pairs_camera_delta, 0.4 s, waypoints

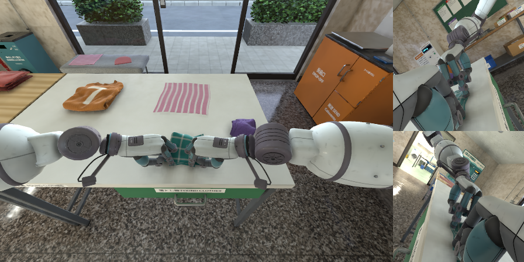R -9 108 516, -43 51 75, -87 -47 -18, 0, tips 30 55 100, 26 62 154, 8 55 93. L -91 103 518, 43 52 74, -87 46 18, 0, tips 30 -55 100, 26 -60 154, 9 -54 93. Base. Head 0 48. Camera 1270, 0 -67 -74

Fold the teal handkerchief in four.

R: position x=+10 y=-1 z=+3 rotation rx=-0.1 ry=+0.2 rz=-0.1 thumb thumb_x=+0 thumb_y=+0 thumb_z=+0 index index_x=+0 index_y=-4 index_z=-1 middle middle_x=+0 middle_y=+0 middle_z=+0 | L: position x=+0 y=+1 z=+3 rotation rx=-0.1 ry=-0.1 rz=+0.1 thumb thumb_x=+0 thumb_y=+0 thumb_z=+0 index index_x=-1 index_y=+1 index_z=+0 middle middle_x=+0 middle_y=+0 middle_z=+0 | base forward=+0 left=+0 turn_left=+0.0
